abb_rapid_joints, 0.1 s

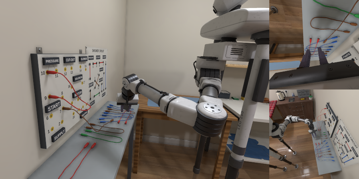R joints -73 75 87 123 -95 -72 31, 663 -34 925, 12 -53 -84, 98 22 1, 26. Torso joints 661. Base. Camera 618 771 1247, 0 -97 -24, -100 -1 6
MoveAbsJ [-73.5,75.4,86.6,123.0,-95.4,-72.0,30.5], vmax, fine, tool0;
g_MoveTo 25.6;
Set_torso [660.7];
Set_base [0.0,0.0,0.0];

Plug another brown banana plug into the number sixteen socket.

MoveAbsJ [-64.0,74.0,88.9,116.7,-97.5,-73.9,43.1], vmax, fine, tool0;
Set_base [0.1,0.0,0.0];
